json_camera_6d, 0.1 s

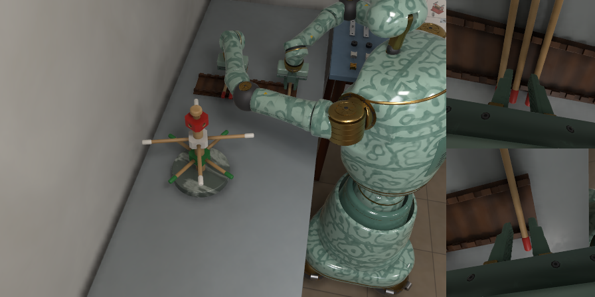R 261 -242 1702, 5 49 87, 98 14 -13, 25. L 40 -275 1731, 4 49 87, 98 14 -13, 25. Base. Camera 1232, -1 -63 -77
{"right": {"position": [0.261, -0.242, 1.702], "rotation": [0.182, -0.861, 0.475, 0.982, 0.137, -0.128], "gripper": 0.025}, "left": {"position": [0.040, -0.275, 1.731], "rotation": [0.184, -0.860, 0.476, 0.982, 0.141, -0.126], "gripper": 0.025}, "base": [0.000, 0.000, 0.000]}

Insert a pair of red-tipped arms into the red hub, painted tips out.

{"right": {"position": [0.261, -0.232, 1.718], "rotation": [0.182, -0.861, 0.475, 0.982, 0.136, -0.129], "gripper": 0.025}, "left": {"position": [0.040, -0.264, 1.746], "rotation": [0.185, -0.859, 0.477, 0.982, 0.141, -0.127], "gripper": 0.025}, "base": [0.000, 0.000, 0.000]}
